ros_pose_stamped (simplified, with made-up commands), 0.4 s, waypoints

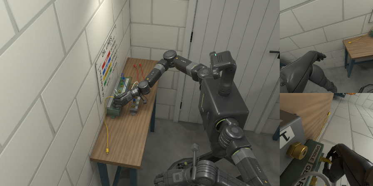R 598 -251 88, 86 -34 -37, 39 92 5, 2, tips 16 36 106, 18 59 108, 7 46 63, -10 43 55, -22 42 51. L 348 402 257, 0 -34 -94, -100 0 0, 96, tips 15 12 123, 21 -106 124, 4 -106 125, -13 -107 122, -28 -104 102. Base. Camera 522 955 1296, -6 -73 -69, -100 8 0
right_pose: {position: {x: 0.5981, y: -0.2506, z: 0.0881}, orientation: {x: 0.176, y: 0.808, z: -0.092, w: 0.555}}
right_gripper: {position: 0.0017}
right_thumb: {thumb_x: 0.0157, thumb_y: 0.0357, thumb_z: 0.1056}
right_index: {index_x: 0.0181, index_y: 0.0593, index_z: 0.1082}
right_middle: {middle_x: 0.0067, middle_y: 0.0456, middle_z: 0.0626}
right_ring: {ring_x: -0.0101, ring_y: 0.0433, ring_z: 0.0553}
right_little: {little_x: -0.0225, little_y: 0.0423, little_z: 0.0508}
left_pose: {position: {x: 0.3475, y: 0.4018, z: 0.2566}, orientation: {x: 0.695, y: -0.697, z: 0.123, w: 0.124}}
left_gripper: {position: 0.0960}
left_thumb: {thumb_x: 0.0151, thumb_y: 0.0120, thumb_z: 0.1231}
left_index: {index_x: 0.0211, index_y: -0.1057, index_z: 0.1242}
left_middle: {middle_x: 0.0040, middle_y: -0.1062, middle_z: 0.1253}
left_ring: {ring_x: -0.0125, ring_y: -0.1069, ring_z: 0.1215}
left_little: {little_x: -0.0281, little_y: -0.1044, little_z: 0.1022}
base: {forward: 0.0000, left: 0.0000, turn_left: 0.000}

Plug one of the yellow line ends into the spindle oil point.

right_pose: {position: {x: 0.5982, y: -0.2505, z: 0.0902}, orientation: {x: 0.175, y: 0.807, z: -0.092, w: 0.557}}
right_gripper: {position: 0.0079}
right_thumb: {thumb_x: 0.0160, thumb_y: 0.0299, thumb_z: 0.1061}
right_index: {index_x: 0.0176, index_y: 0.0640, index_z: 0.1071}
right_middle: {middle_x: 0.0067, middle_y: 0.0451, middle_z: 0.0646}
right_ring: {ring_x: -0.0102, ring_y: 0.0424, ring_z: 0.0572}
right_little: {little_x: -0.0218, little_y: 0.0413, little_z: 0.0519}
left_pose: {position: {x: 0.3471, y: 0.4019, z: 0.2565}, orientation: {x: 0.695, y: -0.697, z: 0.124, w: 0.124}}
base: {forward: 0.0000, left: -0.0001, turn_left: 0.000}
